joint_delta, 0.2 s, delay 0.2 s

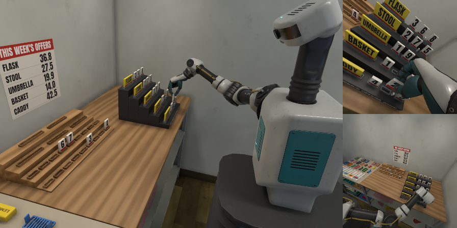R joints 39 66 62 74 -73 -27, 481 -679 129, 7 4 -100, 100 0 7, 4, tips 15 37 124, 24 55 126, 6 55 125, -10 43 56, -22 42 51. Torso joints 267. Base. Camera 247 573 619, 17 -88 -44, -97 -23 9

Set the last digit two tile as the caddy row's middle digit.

R466493485515540479496t501511496i499494498m500496498r500500500l500500500 B500500500
